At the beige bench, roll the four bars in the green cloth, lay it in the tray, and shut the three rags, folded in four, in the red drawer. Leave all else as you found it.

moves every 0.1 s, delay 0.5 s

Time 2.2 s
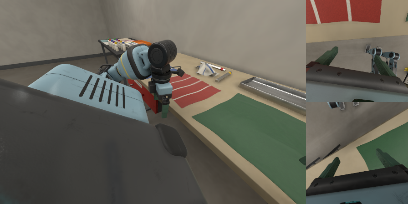C539 R576552256500600500477500597110e572510181 L506574336500600500525500403110e445554367 E576539

hold
E491499
E467497
E434494
E401492
E379490
E371489
E378490
E401492
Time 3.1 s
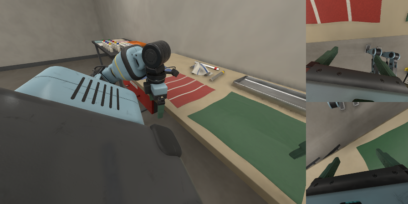C538 R572552265500600500466500594110e577510190 L494574336500600500536500407110e429554359 E570538

E435495
hold
hold
hold
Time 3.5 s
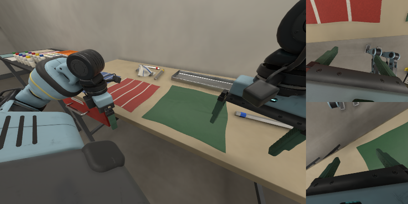C536 R544553297500600500423500563110e587511235 L440575318500600500579500438110e373555305 E539535

hold
hold
hold
hold
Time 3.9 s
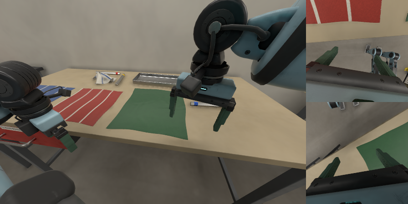C535 R528553305500600500410500545110e583512254 L422575303500600500590500457110e359555275 E526534

R500498500 L500498500
R500494500e500500501 L500494500e500494499
R500489499e500498502 L500490500e499489499
R500485499e499493501 L500486500e499485499
R499482500e497489500 L500482499e499482499
R500477500501500500500e497484499 L500477500501500500500e499477500
R500474500e496484499 L500474500e500477502
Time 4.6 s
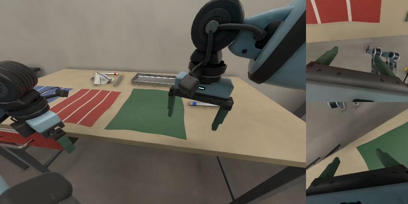C535 R528553305500600500410500544110e583513255 L422575302500600500590500457110e359555274 E526535

R500476500e496485499 L500477500e501479501
R500479500e496484499 L500479500e500479500
R500481501e497484499 L500481500e500481500
R500481500e497484499 L500481500e500481500
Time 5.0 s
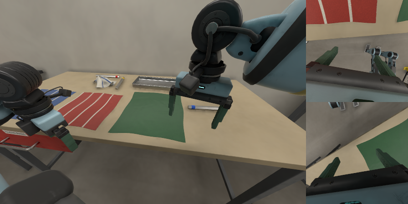C535 R528553307500600500410500544110e583516257 L423575305500600501590500457110e360555276 E526534

R500481500e497483499 L500481501e500481499
R500480500e497482499 L500480500e500479499
R500479500e497481498 L500479500e499478499
R500482500e497483498 L500482500e499481499
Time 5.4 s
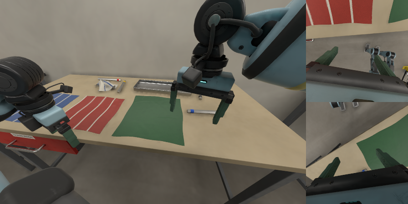C535 R529551310500600501410500544110e583517258 L424574307500600501590500457110e361554279 E526534

R500484500e498485499 L500484500e500484499
R500481500e498483499 L500481500e500481499
R500478500e497480498 L500478500e499477498
R500476500e496478497 L500476500e499474498
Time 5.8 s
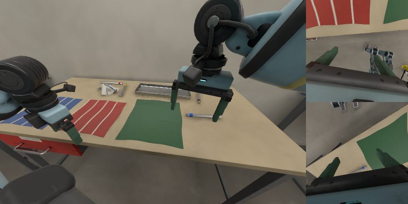C535 R530551312500600501410500544110e583518260 L425574309500600501590501457110e362554281 E526534

R500476500500500499500e496477497 L500477500e499474498
R500476499501500499500e496477496 L500476500e499474498
R499478500e497478496 L500478500501500499500e498475497
R500481500e497480496 L500481500e498478496
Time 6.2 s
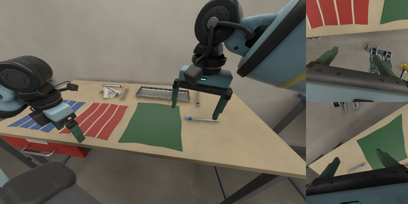C535 R532551314500600501410500544110e583520261 L426574311500600501590500457110e363554283 E526534

R500483500e496482496 L500483499500500500500e499478497
R500481500e496481496 L500481500e499475497
R500479500e494478494 L500479500e498471496
R500478500e493477493 L500478500e497467495
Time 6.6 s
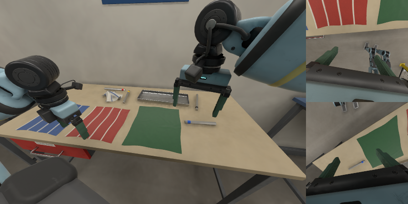C535 R533551317501600501410500544110e583520263 L428574315500600502590500457110e364553286 E526534

R500482500e493479493 L500481500e497466494
R500488501e493483493 L500486500e497468493
R500493501499500501500e493487494 L500491500499500500500e497471493
R500498501e495495497 Le498480496
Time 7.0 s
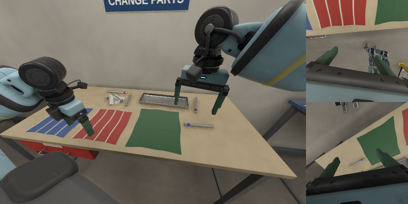C535 R536554322501600501410500544110e583522266 L430577320500600502590500457110e366552289 E526534

R501502501499500500500 L500501500499500500500
hold
R500498500
hold
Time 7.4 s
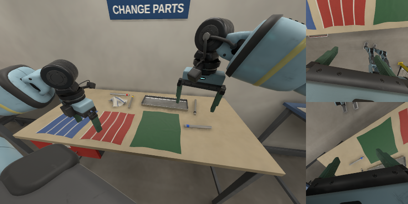C535 R539558330500600501410500544110e583524270 L433581327500600501590500457110e368548293 E526534

hold
E496505
E480526
E457558
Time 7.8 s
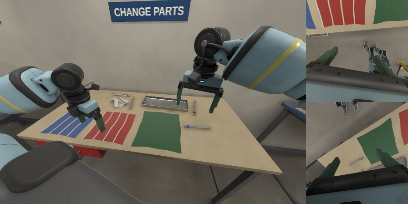C535 R540560331500600499410501544110e583526271 L434582328500600500590500457110e368548294 E526534

E434588
E421605
E423602
E440579
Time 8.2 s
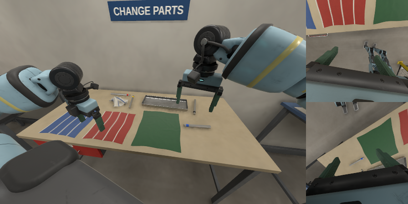C536 R537559332500600500409500542110e582525274 L432581326500600500591500459110e366547291 E524536

hold
hold
hold
hold
